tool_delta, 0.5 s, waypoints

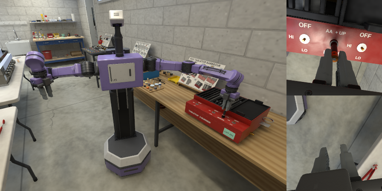R -562 394 763, 0 100 0, -37 0 -93, 24. L 531 522 816, 0 100 -1, 54 -1 -84, 13. Base. Camera 710, -1 46 89, 100 1 0

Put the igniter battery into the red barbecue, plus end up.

R500500500 L501500518500500499496 B500500500
